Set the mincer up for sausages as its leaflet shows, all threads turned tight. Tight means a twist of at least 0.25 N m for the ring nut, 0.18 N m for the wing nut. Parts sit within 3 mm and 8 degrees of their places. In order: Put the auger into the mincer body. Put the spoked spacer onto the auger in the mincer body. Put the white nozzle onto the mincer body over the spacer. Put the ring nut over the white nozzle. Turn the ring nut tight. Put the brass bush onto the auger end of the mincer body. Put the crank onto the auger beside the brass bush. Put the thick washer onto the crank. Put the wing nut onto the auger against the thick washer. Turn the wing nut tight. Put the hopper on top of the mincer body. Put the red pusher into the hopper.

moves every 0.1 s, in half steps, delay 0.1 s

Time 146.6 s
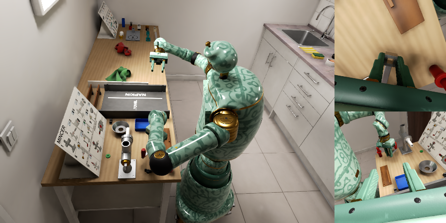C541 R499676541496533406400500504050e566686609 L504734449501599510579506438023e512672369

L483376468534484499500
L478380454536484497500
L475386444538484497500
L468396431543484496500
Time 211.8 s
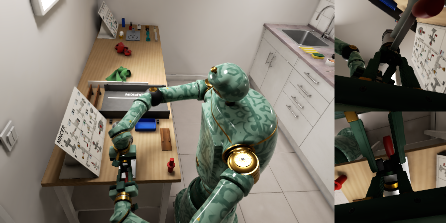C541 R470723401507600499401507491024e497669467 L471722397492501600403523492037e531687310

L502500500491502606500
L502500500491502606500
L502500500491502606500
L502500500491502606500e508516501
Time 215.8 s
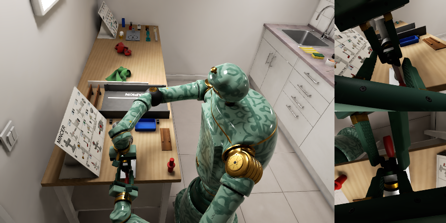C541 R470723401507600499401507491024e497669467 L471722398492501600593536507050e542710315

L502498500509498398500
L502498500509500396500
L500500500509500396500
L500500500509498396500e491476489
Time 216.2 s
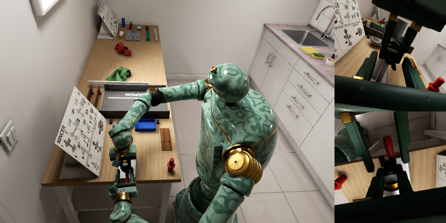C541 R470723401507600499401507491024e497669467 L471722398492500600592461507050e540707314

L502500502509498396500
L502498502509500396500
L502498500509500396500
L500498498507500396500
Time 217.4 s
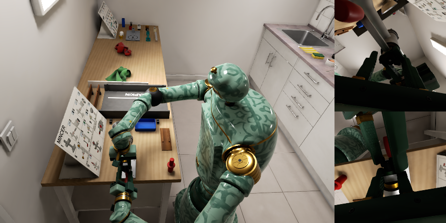C541 R470723401507600499401507491024e497669467 L471722398492501600424435495050e535694310

hold
hold
L500498500500500502460
L500498500500500500460
L502498502500500500460
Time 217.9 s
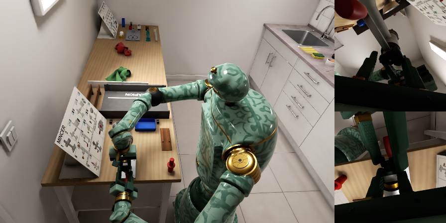C541 R470723401507600499401507491024e497669467 L471722397492501600424435495050e535694310

L502498502502500500490
L502498502501500514490
L500498500497500538490
L502498500495500554500
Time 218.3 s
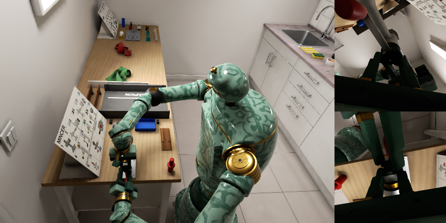C541 R470723401507600500401506491024e497669467 L471722398492501600426433495037e535695310

L502498500495500562500
L502498500498500550500
L502498502500500526500
hold
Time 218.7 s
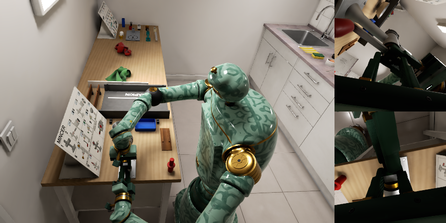C541 R470723401506600499401506491024e497669467 L471722397492501600456410497037e536697310

hold
L502498502500500502513
hold
hold
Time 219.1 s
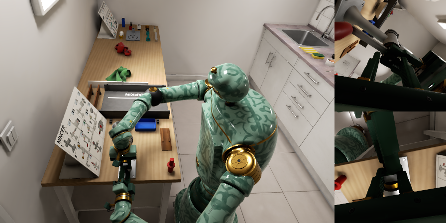C541 R470723401507600499401507491024e497669467 L471722398492501600459409498050e536697310

hold
hold
hold
R502498500500500500520 L501498486
L503498470
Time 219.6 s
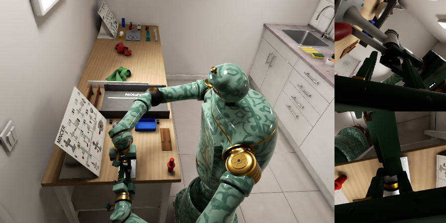C541 R470723401507600499401507491024e497669467 L471722398492501600459409497050e536697310

L506498454
L507496442499502506500
R500500502 L512478431497502534500
R500496502 L518454429494500566500e535474463
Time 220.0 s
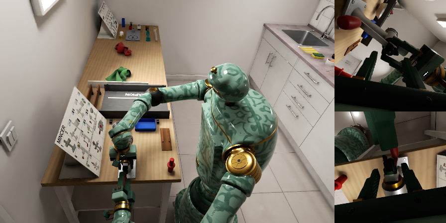C541 R470723401507600499401507491044e497669467 L472722387492501600463407498050e539696307

R500476500500500502500 L530432434495500586500e550466456
R500456500500500504500 L541418441494502596500
R500442500499500508500 L550416452492502600500
R502442500501502512500 L554418458491502602500
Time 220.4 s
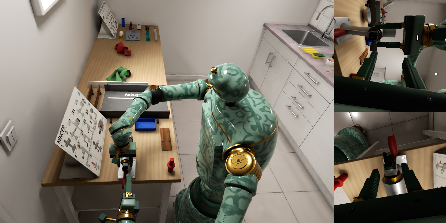C541 R470715401504600499400504491044e497664468 L480705372491501600535406504050e553688296

R502462500 L553424466491502602500
R502486500500500504500 L553436472493502602500
L546458480494502600500
L537478487494502598500
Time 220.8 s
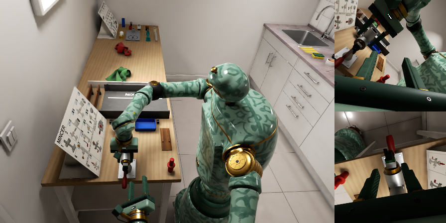C541 R470711401500600499400500492044e497661468 L490692366491500600585447508050e562683292

L523496494495502580500e519490494
L512506497495502560500
L504504498497502532500
L502502500
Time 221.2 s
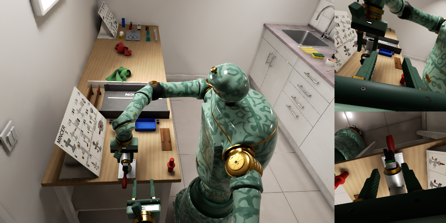C541 R470711401500600499400500492044e497661468 L494692365492500600600498508050e567680290

hold
L502500502500500500500
hold
R500496504500500500540
R497478516500500500540
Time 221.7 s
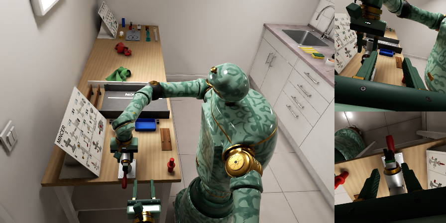C541 R470711401500600499400500492044e497661468 L494692365492500600600499508050e567681290

R493456534500500500540
R486448569500500500530e493472562
R479452601e492480590
R474468620
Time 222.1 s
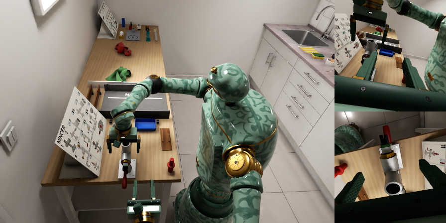C541 R467701414499600499400499491110e495656481 L494692365492500600600499508050e567680290

R471486626502500498500
R471502626
R471510628
R473520628
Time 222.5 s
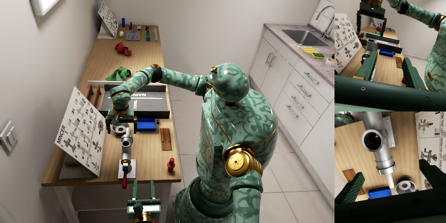C541 R461700437499600499400499491110e496655497 L494692365492500600600499508050e567680290

R473530626
R474540620e527528581
R476548616
R476560612
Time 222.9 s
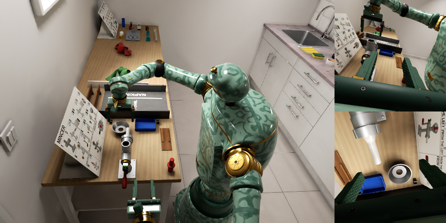C541 R455708466500600499400500491110e503660521 L494692365492500600600499508050e567681290

R477570604
R480588589
R486598571502500500500
R492588549
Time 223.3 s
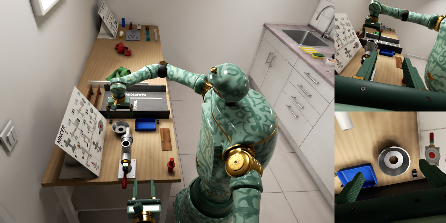C541 R450726485500600500400500491110e508668529 L494692365492500600600499508050e567681290

R496566528
R499536512
R500512502500500500500
hold
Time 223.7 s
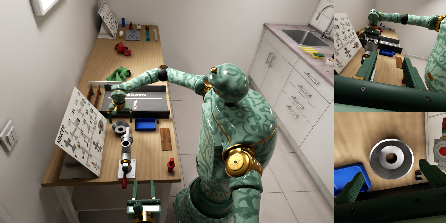C541 R450736489500600500400500491110e509673530 L494692365492500600600499508050e567681290

hold
R500520500
R498540498
R498548498
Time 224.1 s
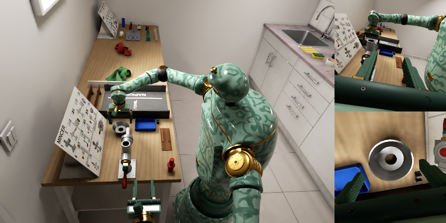C541 R449740489500600500400500491110e508675529 L494692365492500600600499508050e567681290

R498540498
R500532500
R502522500
hold
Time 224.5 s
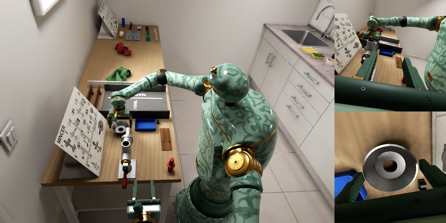C541 R449747489500600500400500491110e508679528 L494692365492500600600499508050e567681290

hold
hold
R500500500500502500460
R500500500500502500460
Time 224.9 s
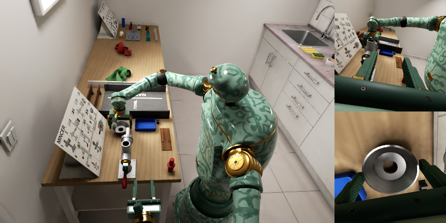C541 R449747489500600500400500492107e508679528 L494692365492500600600499508050e567681290

R502500500500500500490
R502500500500500500490
R502500500500500500490
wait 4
R502488500
R502472500
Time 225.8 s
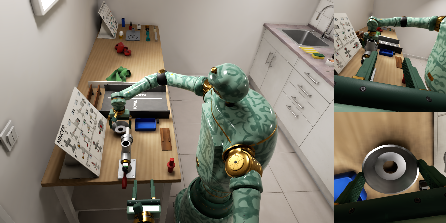C541 R449747489500600500400500492102e508679528 L494692365492500600600499508050e567681290

R500438496500506500500
R503408490500512500500
R506386478500520500500
R509378465500528500500
